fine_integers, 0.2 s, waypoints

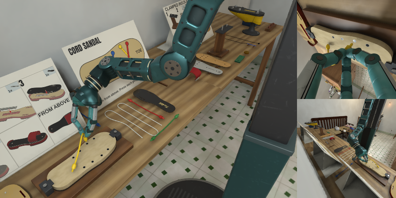R 409 211 91, -25 55 -80, -65 -70 -29, 0, tips 0 -8 153, 6 4 153, -6 4 154. Base. Camera -73 564 669, 42 -67 -62, -85 -52 -1
40928,21082,9080,-24640,8414,5964,0,0,-782,15338,616,355,15340,-646,373,15421,0,0,0

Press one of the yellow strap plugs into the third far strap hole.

40893,20857,8698,-24194,8357,5812,0,0,-49,14921,-235,-174,14825,292,-149,14782,-17,0,-3
